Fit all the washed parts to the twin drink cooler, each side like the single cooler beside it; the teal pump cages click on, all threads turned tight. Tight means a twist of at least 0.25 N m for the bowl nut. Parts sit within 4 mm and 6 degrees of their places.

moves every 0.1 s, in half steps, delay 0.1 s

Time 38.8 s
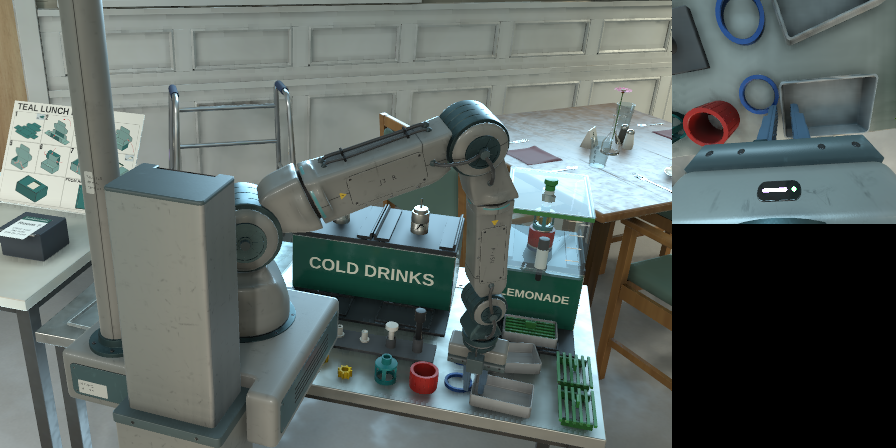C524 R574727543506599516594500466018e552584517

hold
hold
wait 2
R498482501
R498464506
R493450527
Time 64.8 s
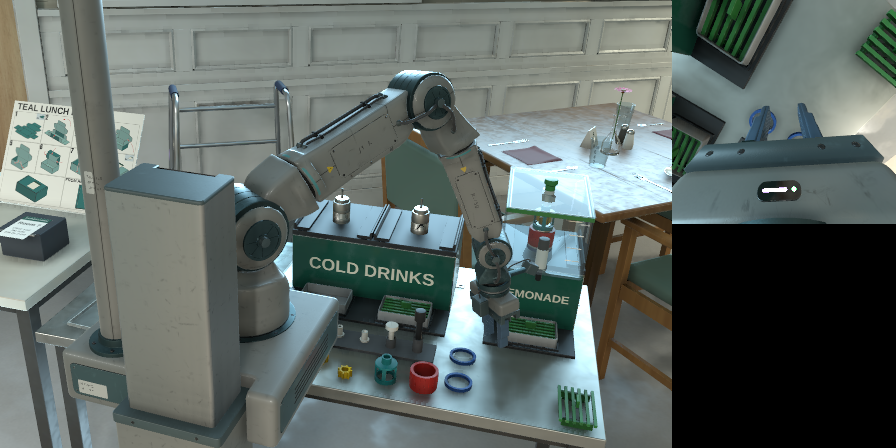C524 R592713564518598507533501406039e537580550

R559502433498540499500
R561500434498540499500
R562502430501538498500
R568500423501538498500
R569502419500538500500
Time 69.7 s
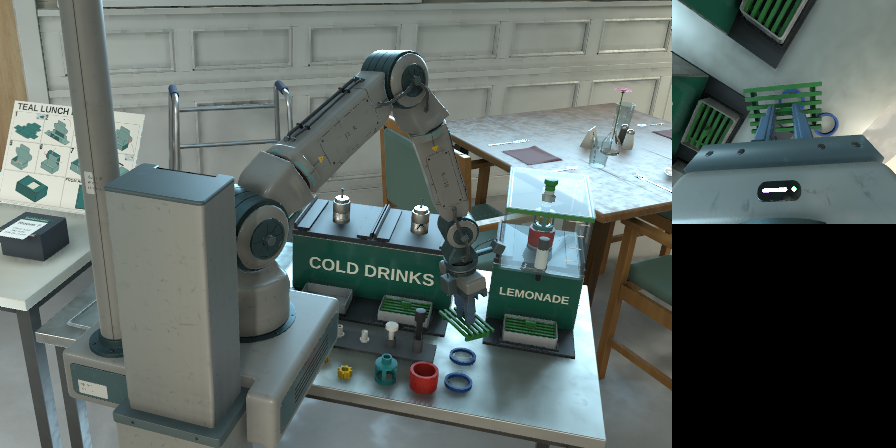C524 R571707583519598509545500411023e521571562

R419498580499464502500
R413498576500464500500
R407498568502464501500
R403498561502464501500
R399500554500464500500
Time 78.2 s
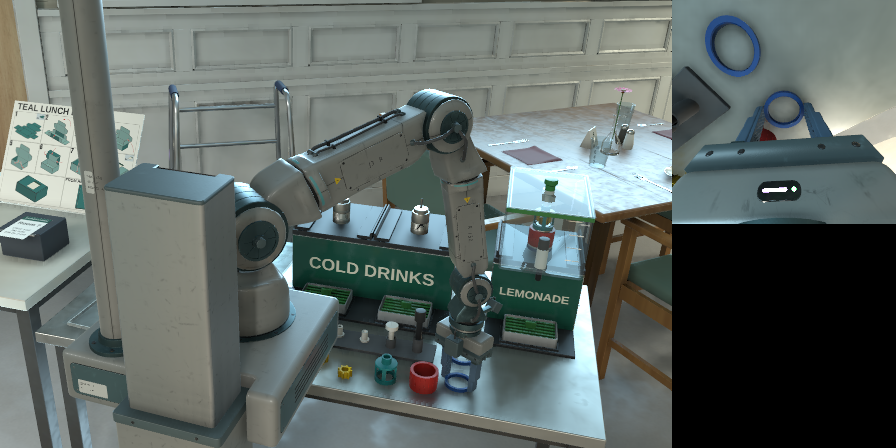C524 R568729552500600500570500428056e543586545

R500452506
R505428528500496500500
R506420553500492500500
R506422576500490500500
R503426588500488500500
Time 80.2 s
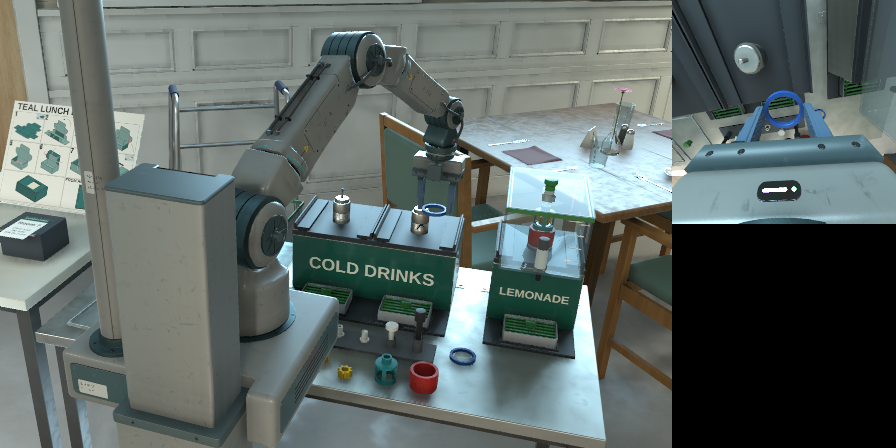C524 R559661636500600500594500466056e506568572

R483486595500486500500
R486510569500490500500
R491528541
R498540516502498501500
R501546504
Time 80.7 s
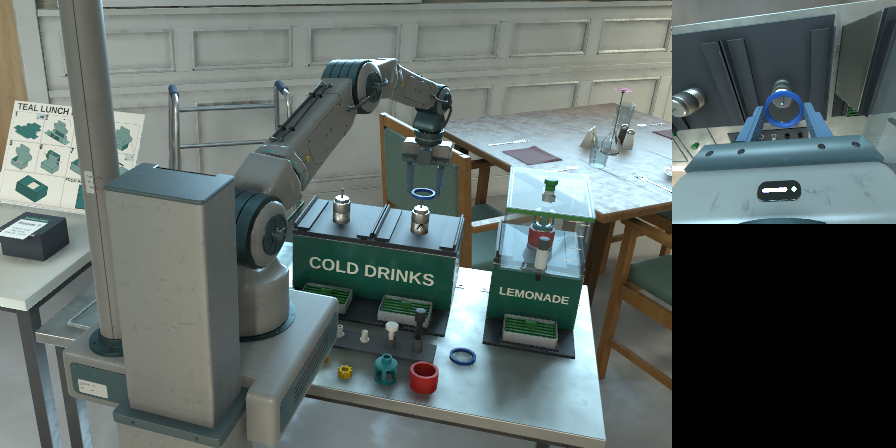C524 R556664648500600500596500473056e507582579

R500532500
R501512498
hold
hold
hold
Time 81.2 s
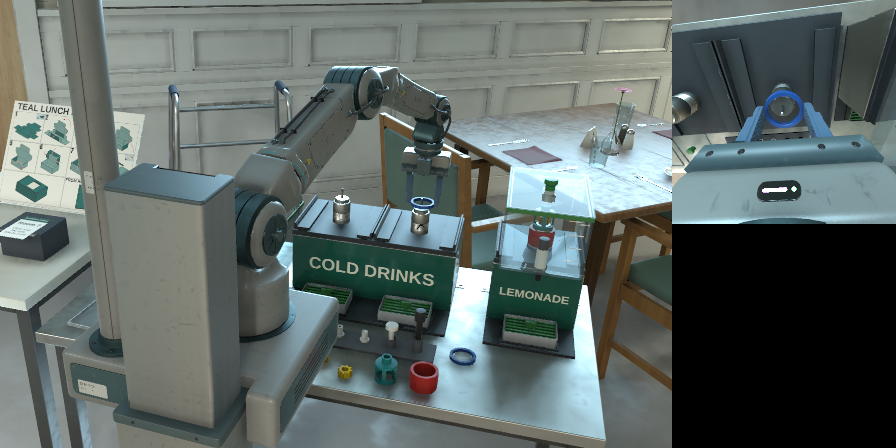C524 R557669648500600500596500473056e508584580

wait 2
R498512501
R498524501
R498530501
R500526500
R500532500
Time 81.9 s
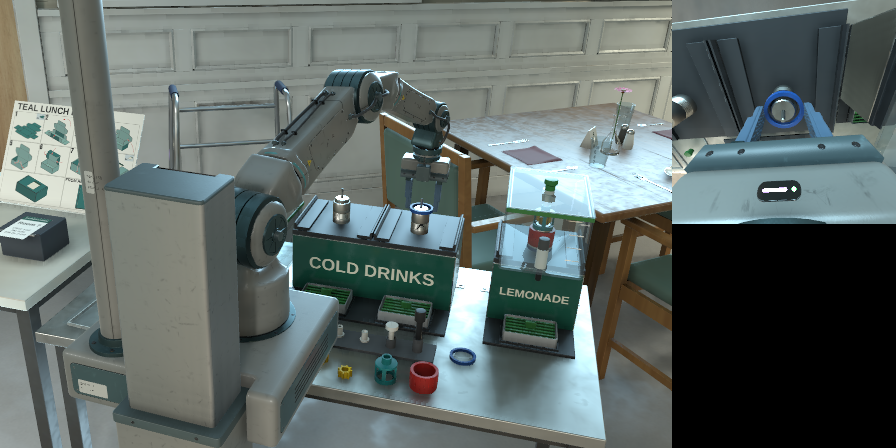C524 R556674648500600500596500473056e508586580

R500540500
R500550500
R500550500
R500542500
R500530500
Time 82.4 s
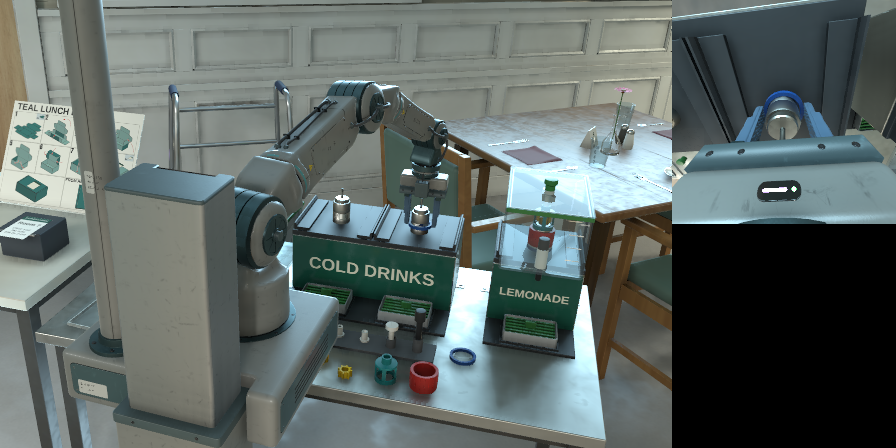C524 R556685648500600500596500473056e509592582

R500514500
hold
hold
R500502500500500500510
hold
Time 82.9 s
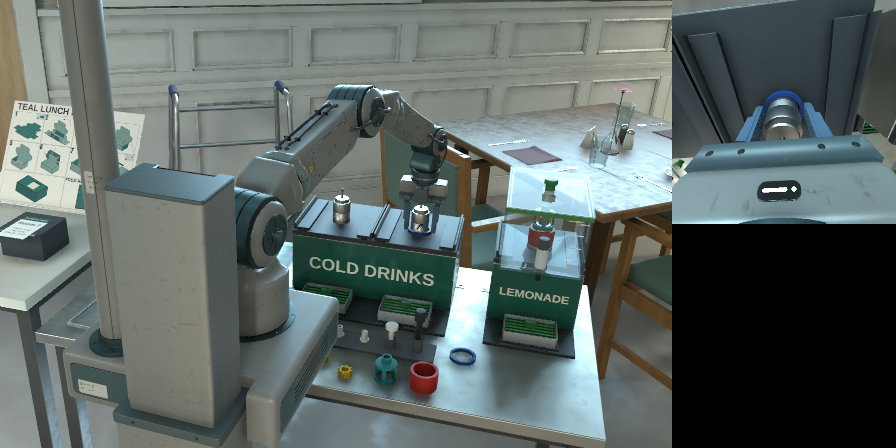C524 R556687648500600500596500473066e509593582

hold
hold
R500490500
R500472500
R497458489
R490460468
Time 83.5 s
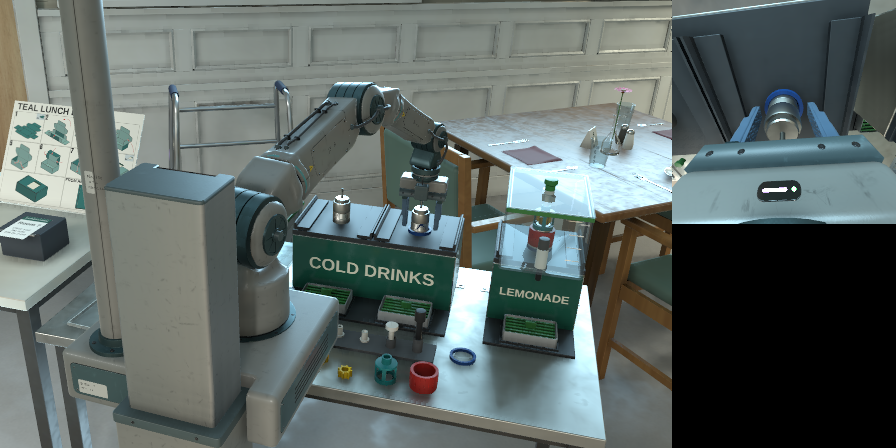C524 R556682648500600500596500473066e509589581

R485470440
R482478412
R487490393
R497504387
R515526392498500499504
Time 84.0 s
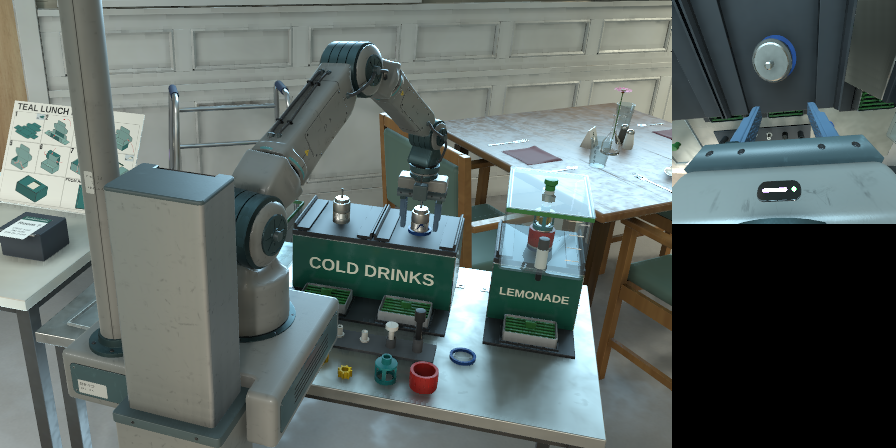C524 R553678626500600501596500473066e507568571

R532546403
R543560410
R542566412
R538566413
R535568414e545524479
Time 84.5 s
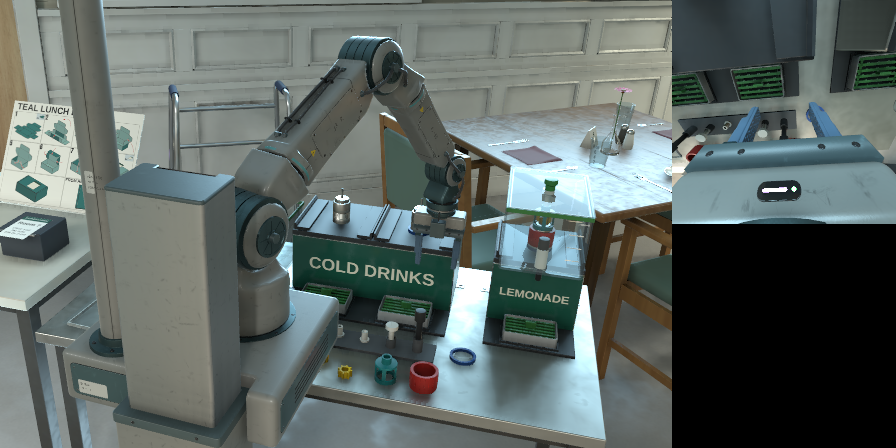C524 R562692602500600500596500473070e517568564

R535570414e549530478
R539570415e553534473
R539570417e556538468
R538570419e557542466
R531566432e549542472
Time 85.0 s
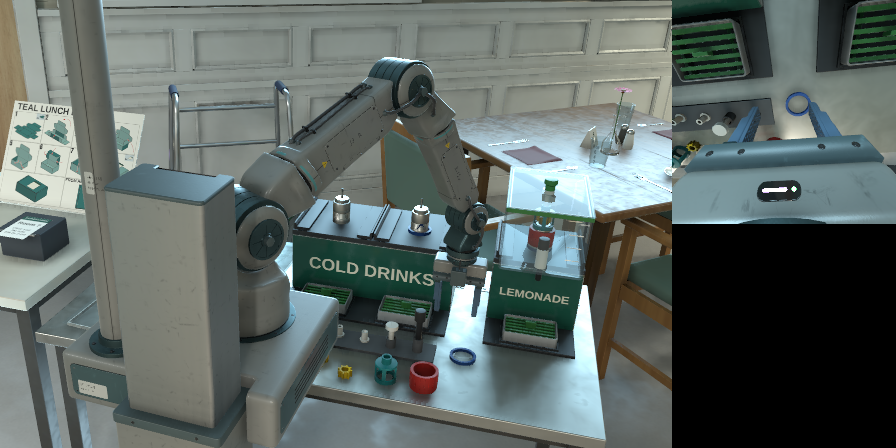C524 R572710581500600500596500473070e530577557

R521558454
R508542477
R502518492
R502502499
hold
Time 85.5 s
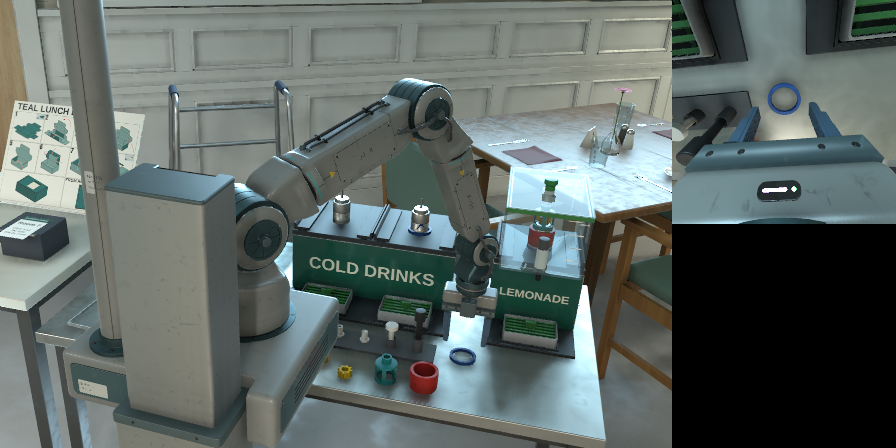C524 R574719575500600500596500473070e536584555

R500500500
hold
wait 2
R500522500
R500542500
R500552500
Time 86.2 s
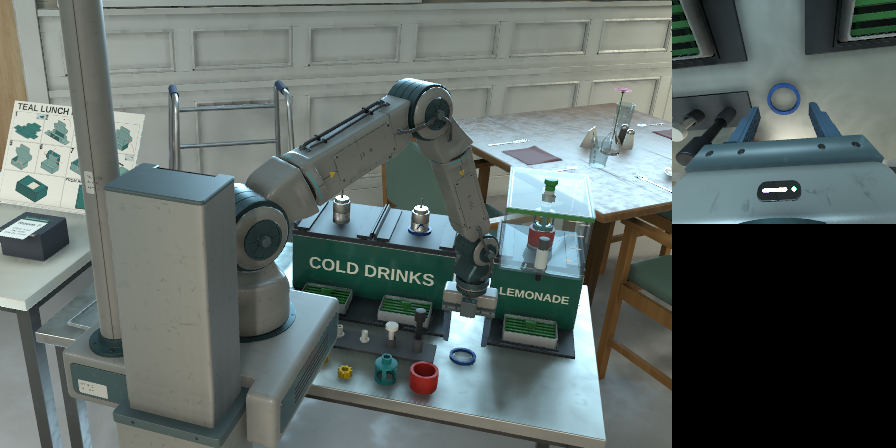C524 R574722575500600500596500473070e537587555

R500544500
R500526500
hold
R500500500
R498500499500500500460
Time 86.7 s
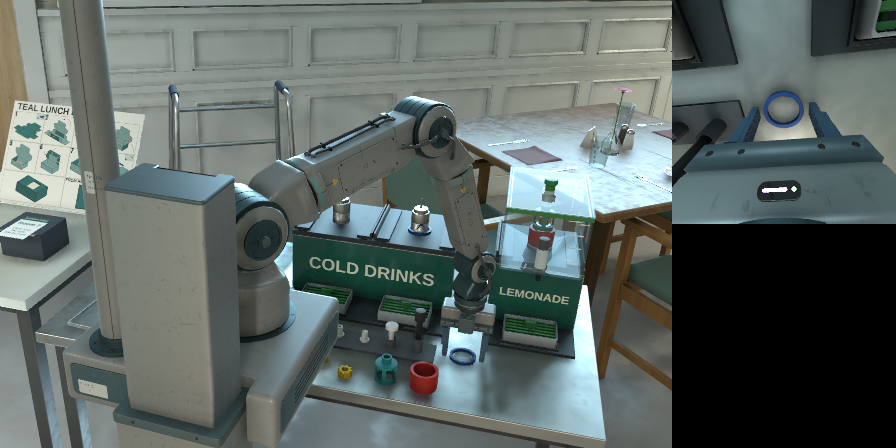C524 R575729575500600500596500473070e538592556

R500500500500500500460
R500500500500500500460
R500500500500500500490
R500500500500500500490
R500500500500500500490
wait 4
R500478500
R495454505
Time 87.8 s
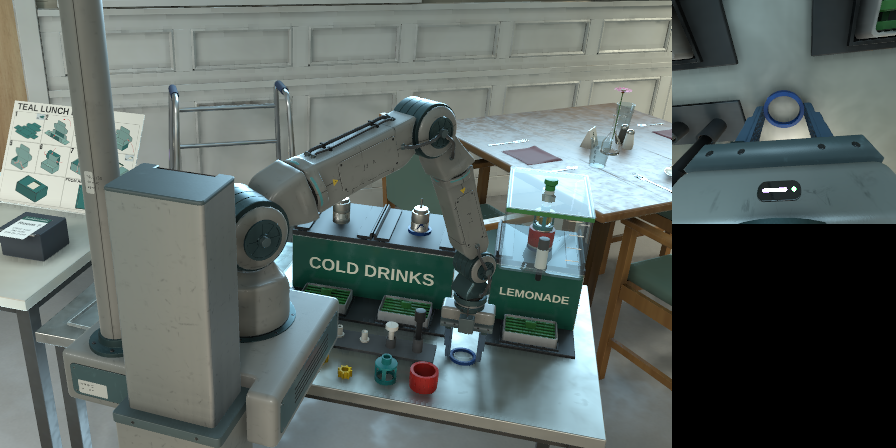C524 R574728575500600500596500473057e538591556

R482430522
R466424543
R451422559
R443428565
R440430571
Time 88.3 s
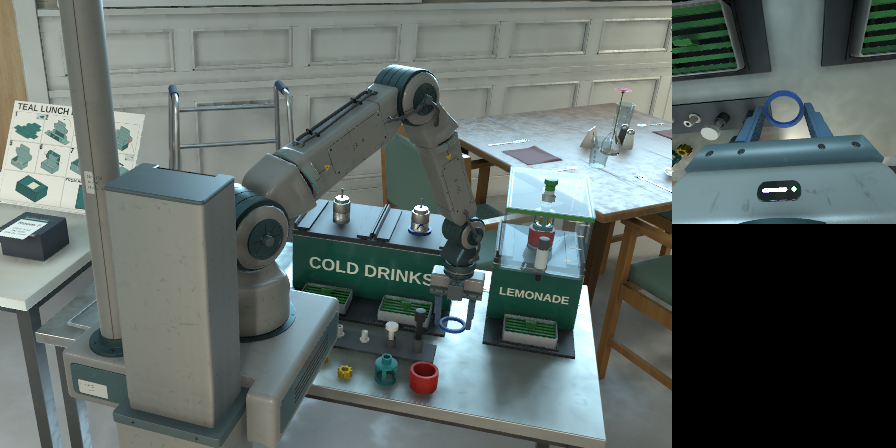C524 R566710585501600500596499473057e527576560

R440432571
R440432571
R440432571
R437432572
R437434572
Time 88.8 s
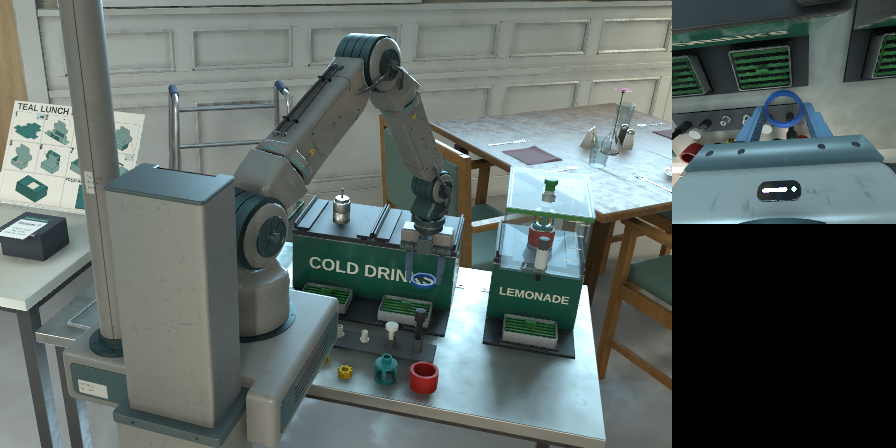C524 R550692604501600500596499473057e510564566

R439436573
R440438575
R440440577
R440440577
R441440580
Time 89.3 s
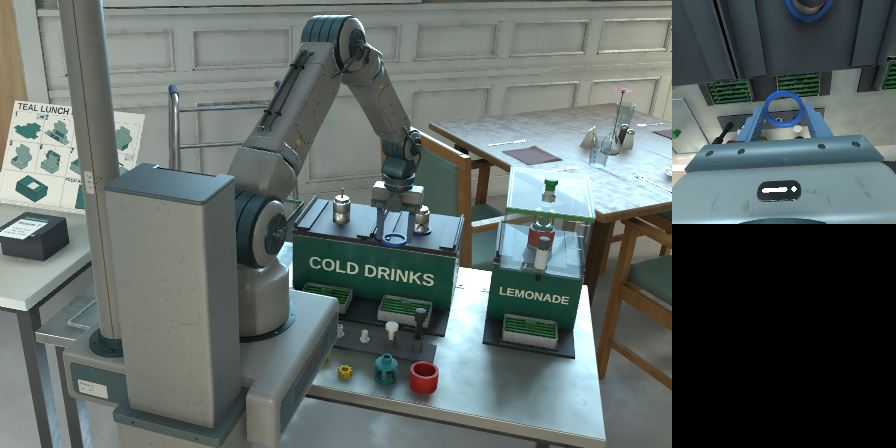C524 R535677623501600500596499473057e495559570

R443440580e452498518
R443444582e455506521
R442448584e462514525
R441456588e467522529
R441464590e472532534
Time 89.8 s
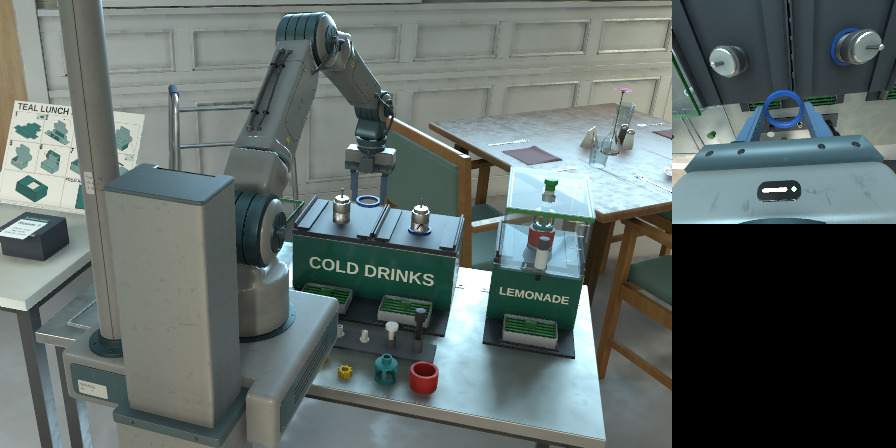C524 R520663644501600500596499473057e485561576

R441478588e475544539
R447492581e479552540
R464512559
R480528534501500502500
R494542513
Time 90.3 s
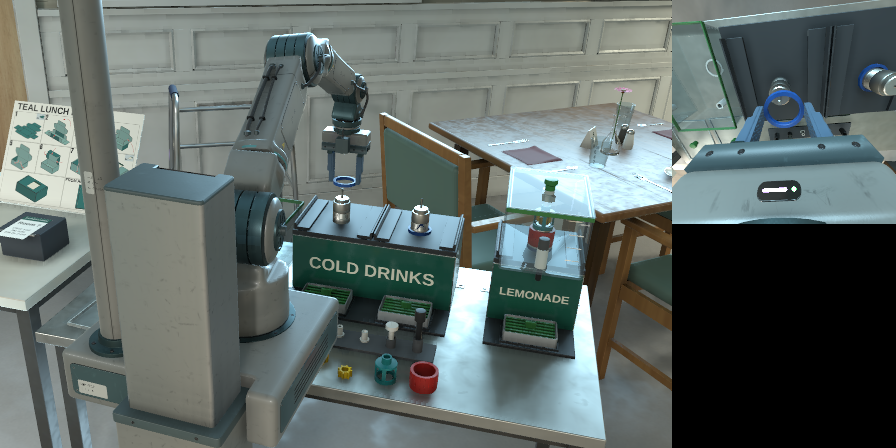C524 R509662661500600499596500473057e480572584

R499544504
R498532499
hold
hold
hold
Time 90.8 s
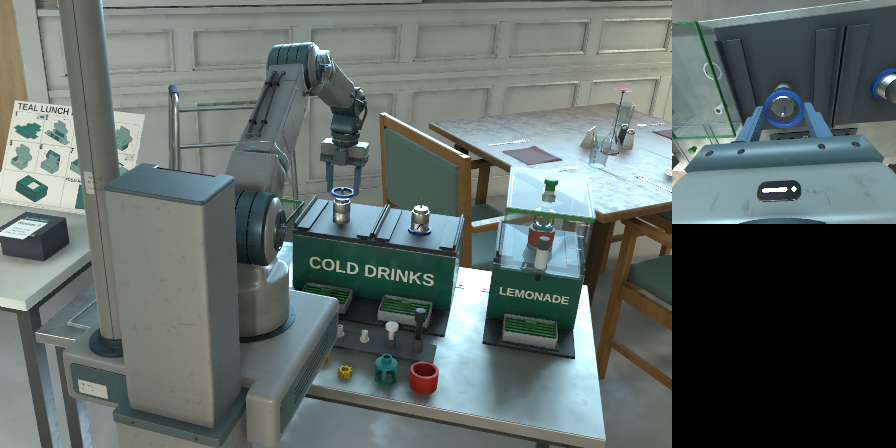C524 R508669662500600500596500473057e481575586

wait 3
R500512500501500498500
R498524499
R499530498
R498528499
R501534498
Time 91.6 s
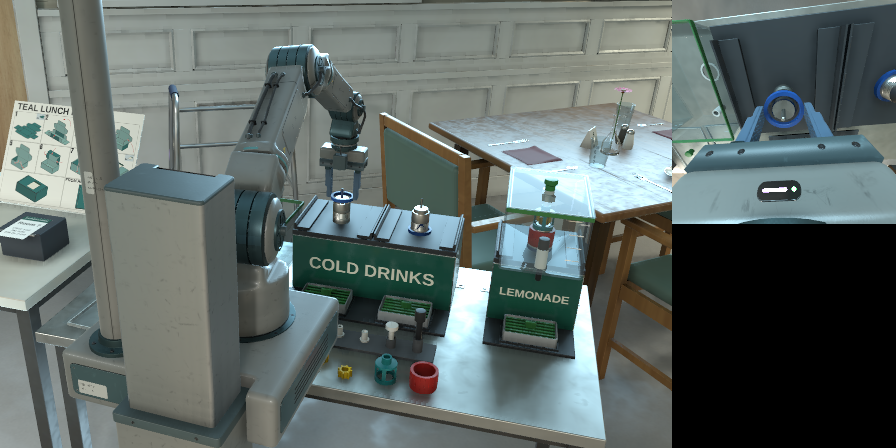C524 R508673662501600500596499473057e480577587

R500542500
R500548500
R500550500
R500542500
R500530500
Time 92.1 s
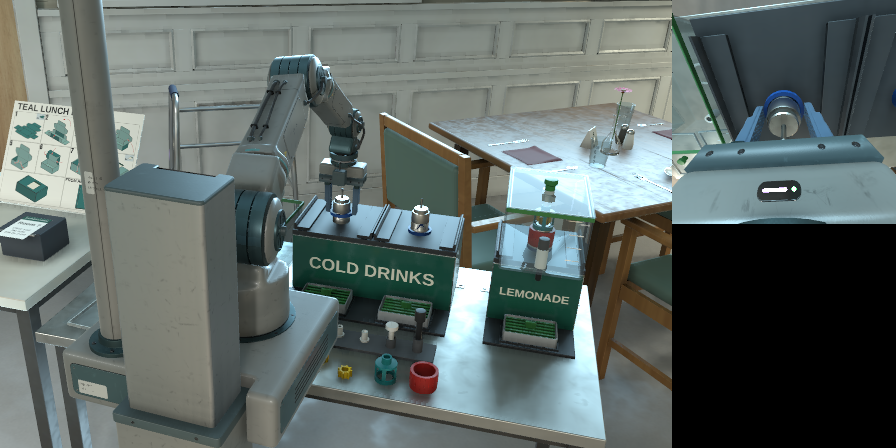C524 R508684662501600500596499473057e481583589

R500514500
hold
hold
R500502500500500500510
hold
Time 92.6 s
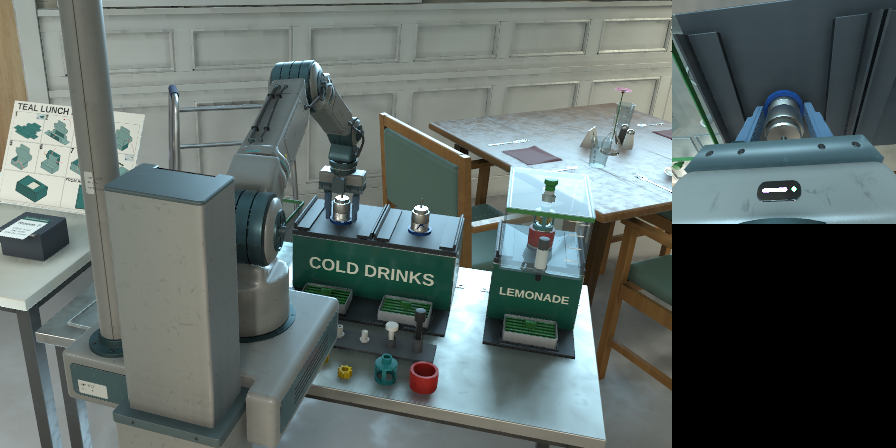C524 R508687662501600500596499473058e481584590

hold
hold
R500488500
R500464500
R498432493501500498500
R493408481502500499500
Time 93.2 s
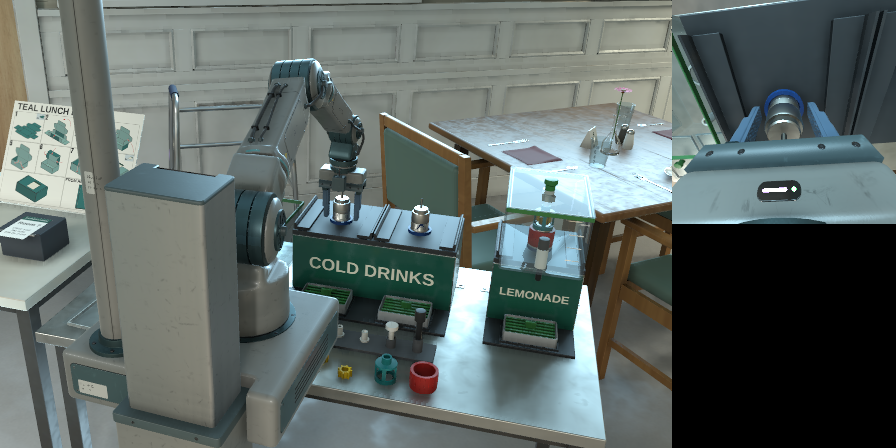C524 R508682662501600500596499473067e481580588

R477412471505498497500
R459436466509498498500
R433470480511498499460
R410494505511498497460
R393510529511496497470
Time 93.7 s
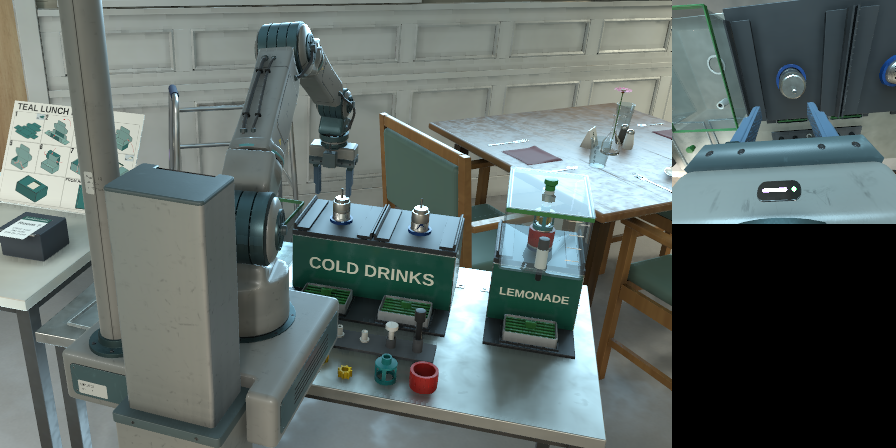C524 R498667656502600507596500474037e472563579

R389518543511496497500
R392522546511498499500
R392524546511498497500
R390524547513496497500
R390524547513496497500
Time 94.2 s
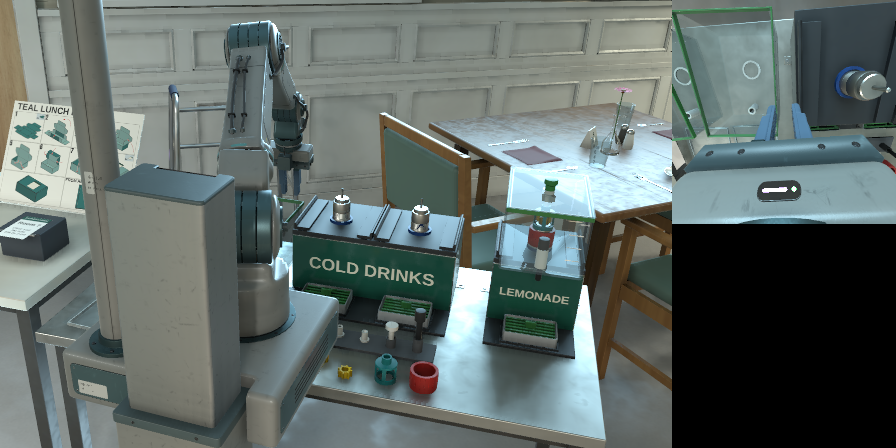C524 R470672667505598517597499476022e456568583

R394522548515496498500
R394524548513498497500e428544512
R392526548513498497500
R390526547513496499500
R394526548513496499500
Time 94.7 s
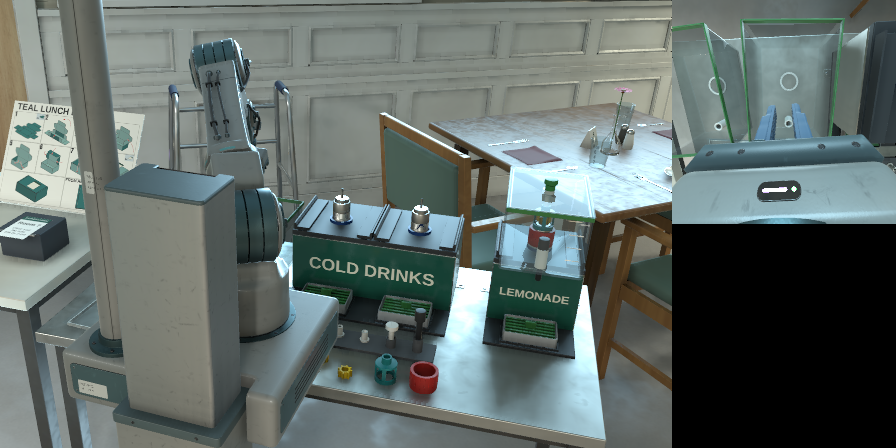C524 R442678679507596528598499479022e440579586

R396524547511498499500
R406526541509498498500
R428526530509498498500
R460518518
R483508508
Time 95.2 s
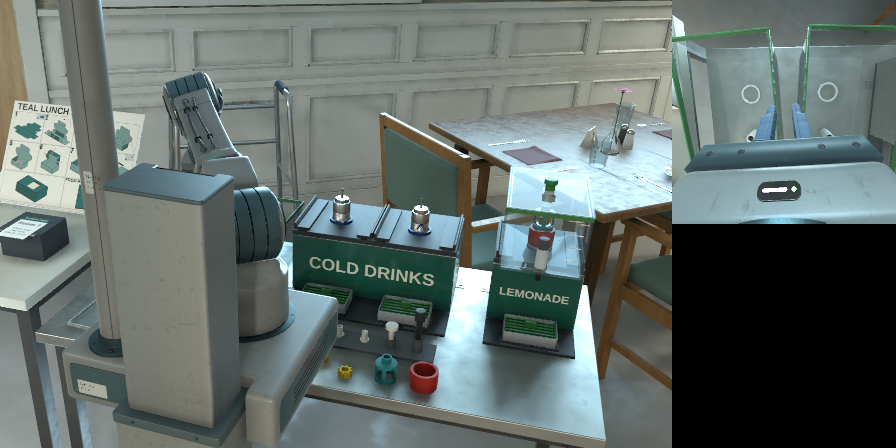C524 R420685689507593536598499481022e429595588

hold
hold
hold
hold
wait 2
R500516500
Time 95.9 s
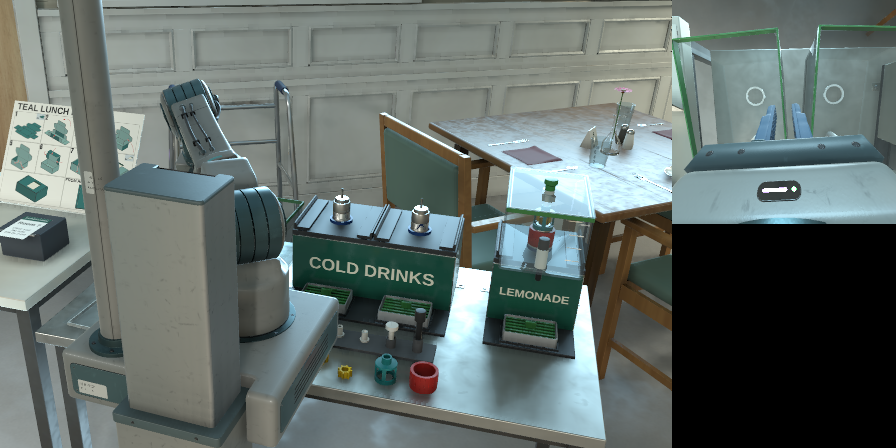C524 R419685690507593537598500481022e429596588

R500532500500502500500
R499544502
R499542502
R500542500
R500538500
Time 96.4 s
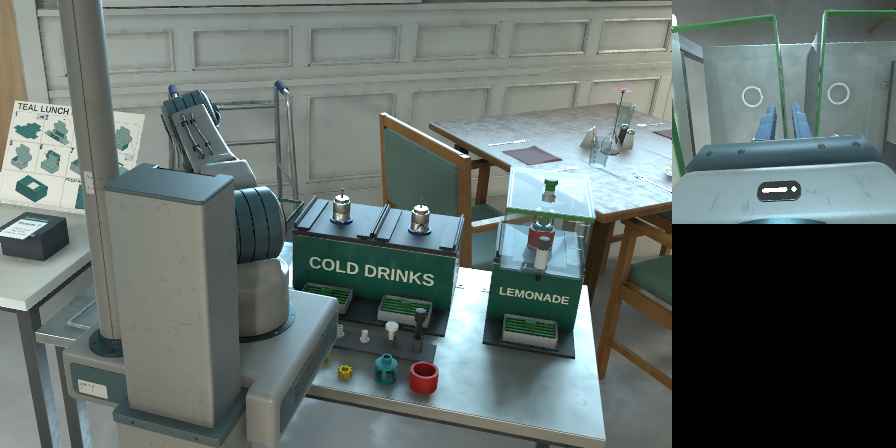C524 R418695690508593537598500480022e429603590

R500536500
R501530498
R500518500
R500506500
hold
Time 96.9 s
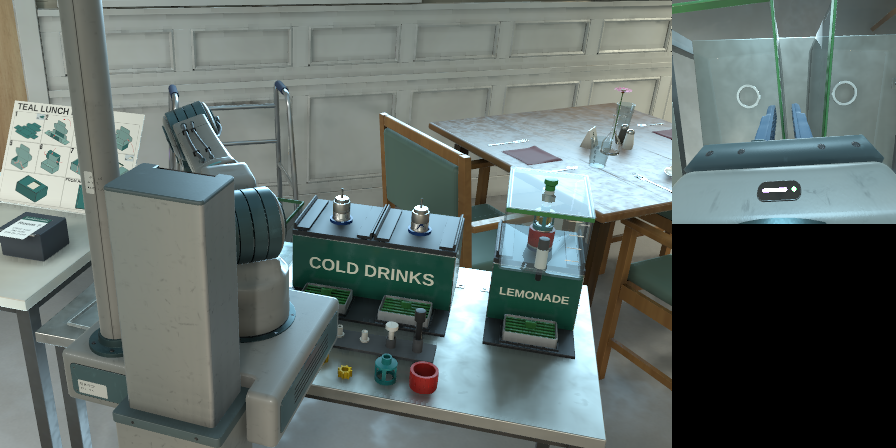C524 R418701690508593537598500480022e429608590

R502500499500500500478
hold
hold
R500500500
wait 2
R500476500
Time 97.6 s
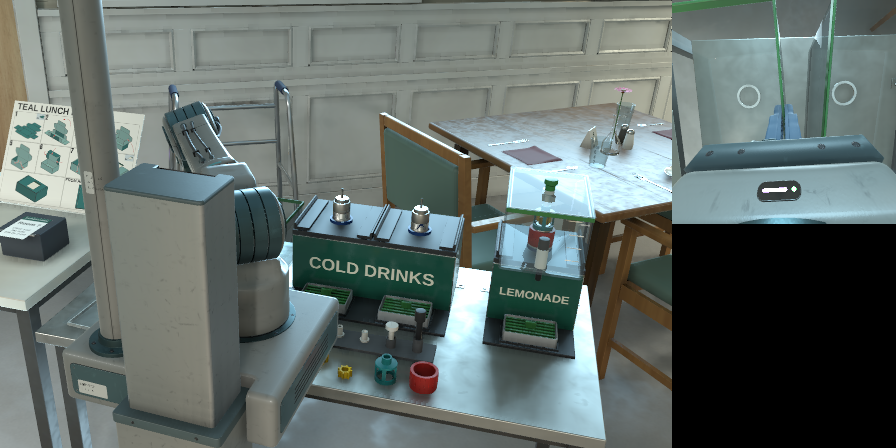C524 R419701690508593537598499481003e429607590

R500448500
R498410499
R499382496
R505372491
R510376484
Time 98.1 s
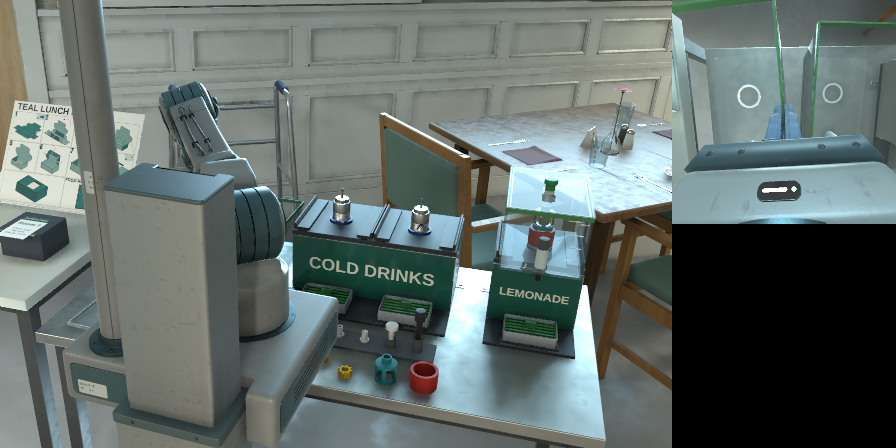C524 R419680689509593536598498481003e429592587

R520384479503502505500
R534388474
R553398471
R570412469501502504500
R587430468501504502500
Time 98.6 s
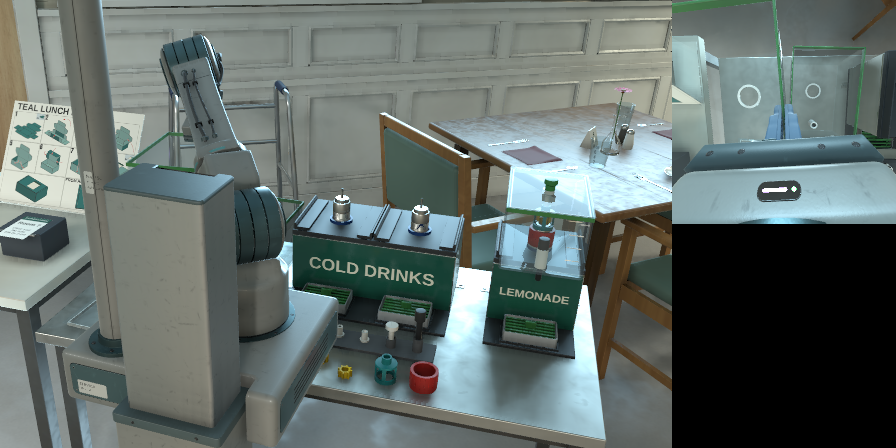C524 R430655682509593536598499480003e434569579

R596442468
R602452465e550440470
R604458468501502504500e553448473
R608464467
R608466469
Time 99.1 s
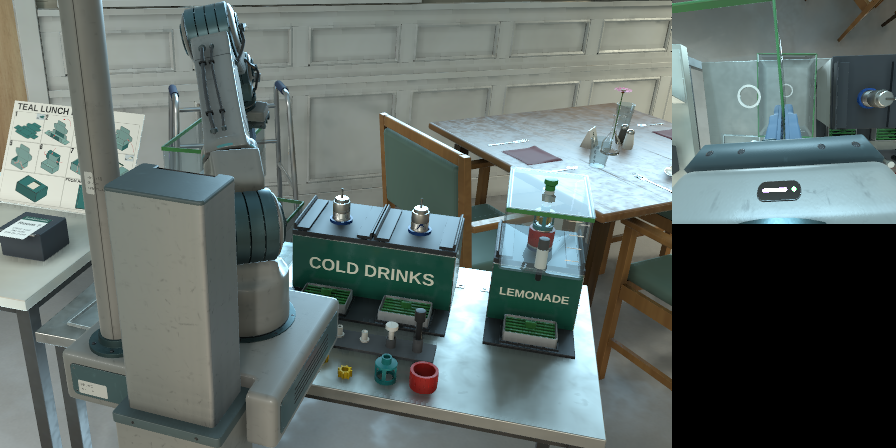C524 R456644674510593536598498478003e446555572

R608466467
R606466466501504504500
R608466467
R608468467
R608470467501502502500
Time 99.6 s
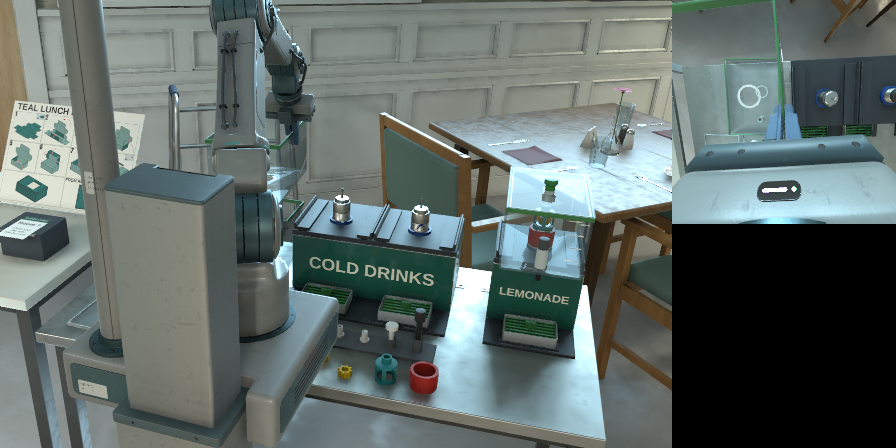C524 R483637666510593535597499477003e461547566

R607470465
R607472465503504503500
R607476465
R609480465503504505500
R609484463
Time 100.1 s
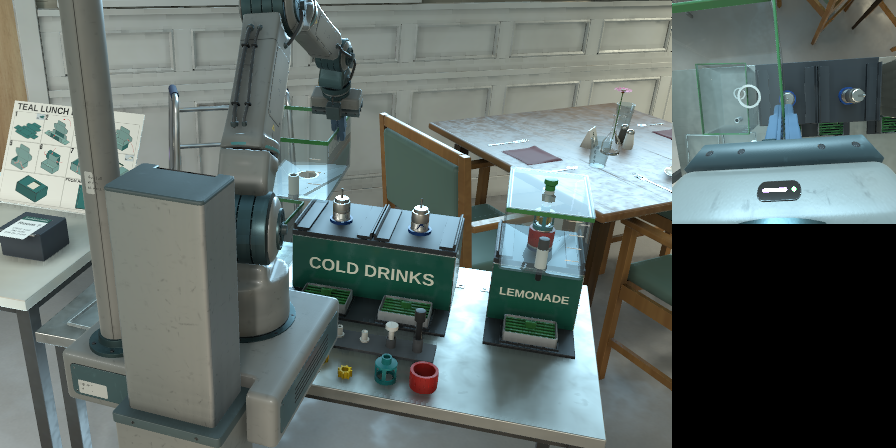C524 R511631657510593536597499475003e474543560

R611486464
R609486463503504503500
R609490463
R607492463
R608496461501502504500
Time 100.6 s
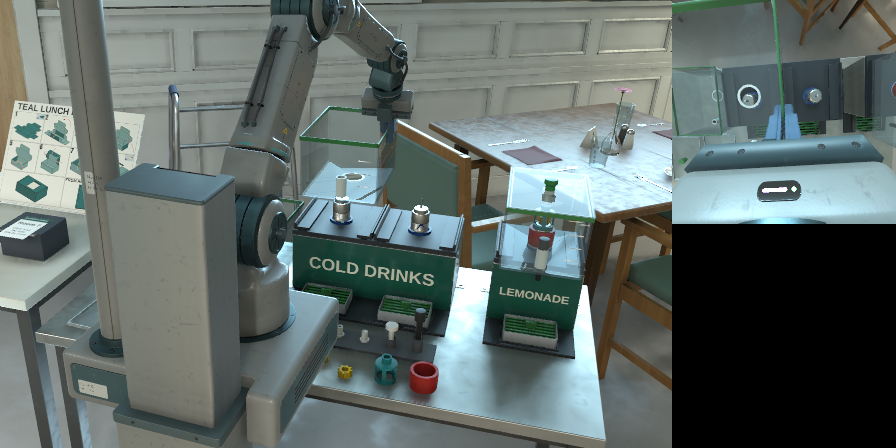C524 R539630648510593536597499474003e488544557

R610496461
R610498461
R607498463503502503500
R603502463e552526499
R592506467501504502500e547528502
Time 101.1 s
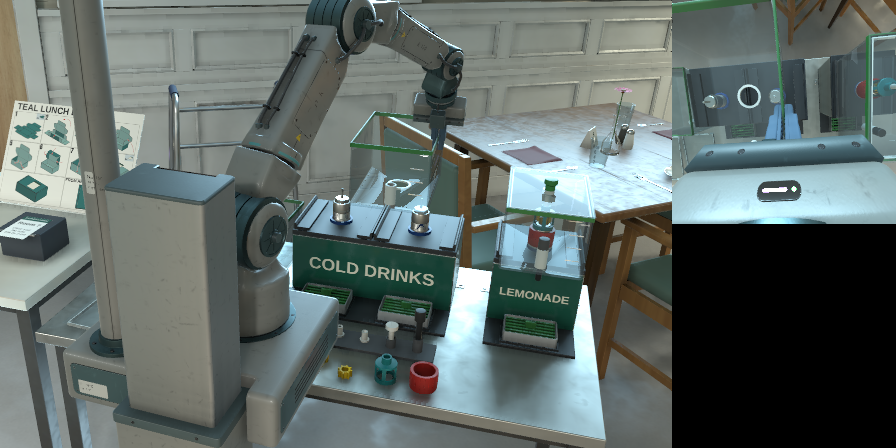C524 R567630638510593536596500473003e503549556

R564518476e539526502
R535528487e529520501
R510538494e520516503
R499540498e515514504
R496528499e512510503
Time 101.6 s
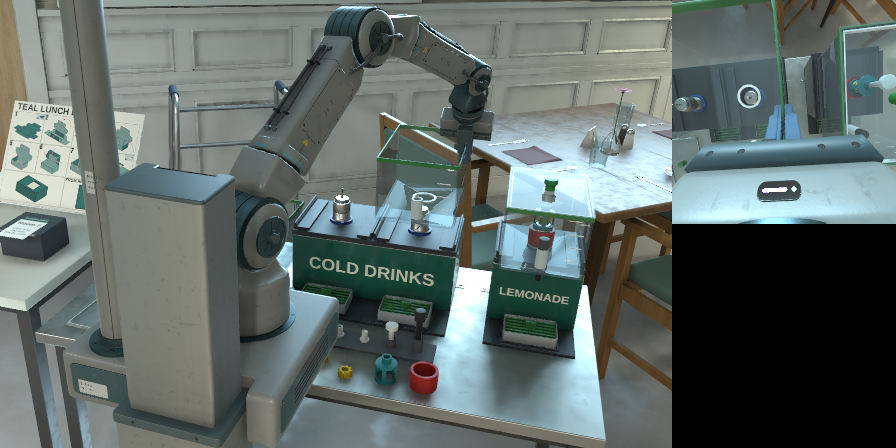C524 R576639635512593536596499472003e509554557

Re506504500
hold
hold
R499494498503498505500
hold
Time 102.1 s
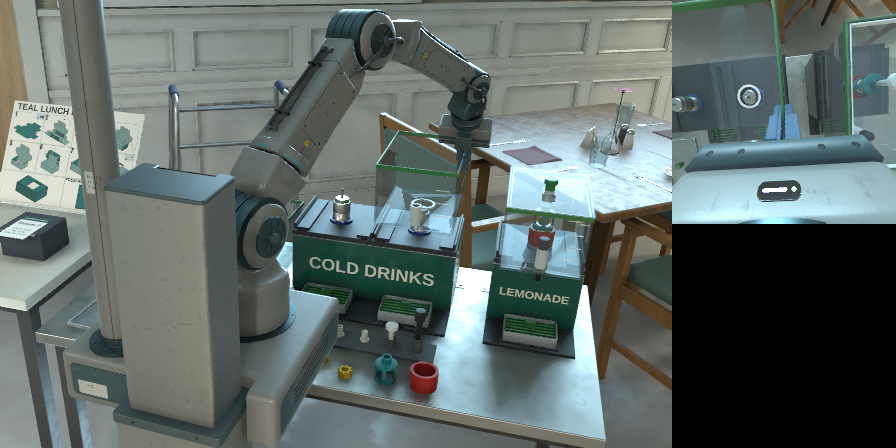C524 R576640635511593536596500472003e509555558

hold
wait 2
R498496499
hold
R496496499
R496494499
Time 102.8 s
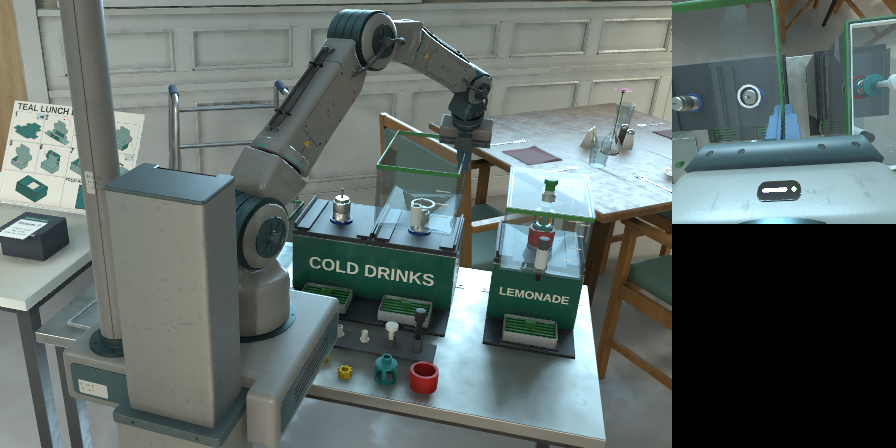C524 R576641635510593536596500473003e509555557

hold
hold
hold
R496508501501500504500
R494520500
R492528500
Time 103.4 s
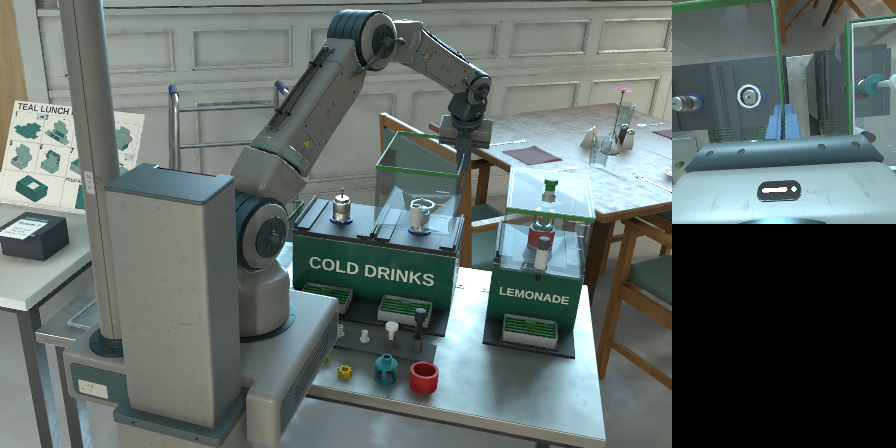C524 R576643635510593536596500473003e510556558

R494528498
R496538499
R499548498
R499546498
R499532498
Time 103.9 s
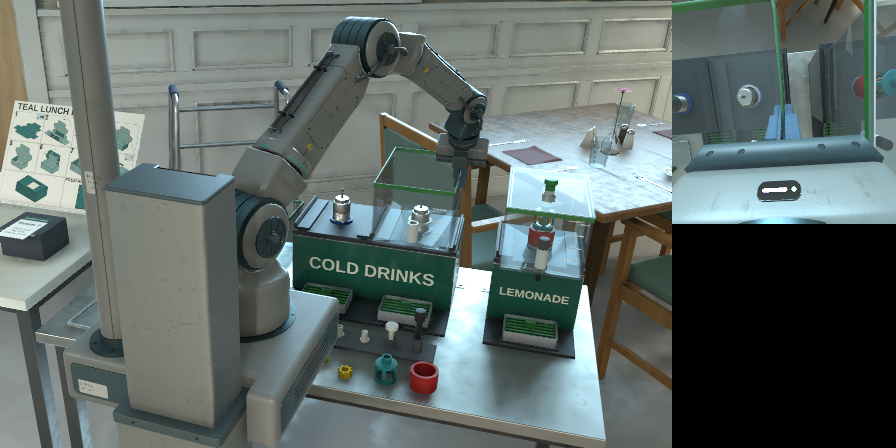C524 R575654635511593536596500473003e512559560

R498514499
hold
hold
hold
R499498498500500500515
hold
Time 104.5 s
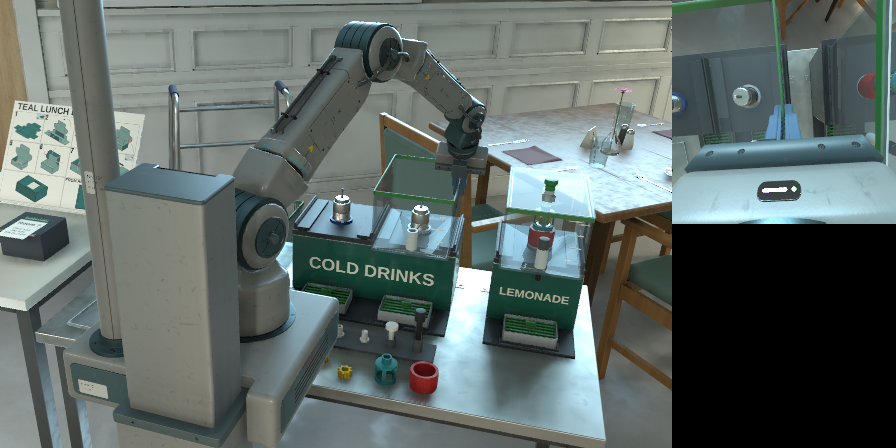C524 R575656635511593536596499473005e512560561

hold
hold
R500490500
R498464499
R496446501
